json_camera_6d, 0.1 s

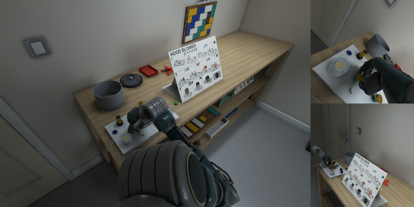R -84 109 706, 4 66 75, -76 -47 45, 14, tips 8 32 123, 25 62 124, 5 60 124, -9 40 58, -21 40 53. Base. Head -83 43. Camera 1488, 0 -73 -68
{"arm": {"position": [-0.084, 0.109, 0.706], "rotation": [-0.648, 0.584, -0.490, -0.761, -0.466, 0.451], "gripper": 0.014, "thumb": [0.008, 0.032, 0.123], "index": [0.025, 0.062, 0.124], "middle": [0.005, 0.060, 0.124], "ring": [-0.009, 0.040, 0.058], "little": [-0.021, 0.040, 0.053]}, "base": [0.000, 0.000, 0.000], "head": [-1.449, 0.747]}

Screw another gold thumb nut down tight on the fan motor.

{"arm": {"position": [-0.085, 0.107, 0.706], "rotation": [-0.670, 0.571, -0.474, -0.741, -0.484, 0.465], "gripper": 0.013, "thumb": [0.010, 0.032, 0.123], "index": [0.024, 0.063, 0.124], "middle": [0.004, 0.061, 0.124], "ring": [-0.010, 0.040, 0.059], "little": [-0.021, 0.040, 0.054]}, "base": [0.000, 0.000, -0.001], "head": [-1.448, 0.747]}
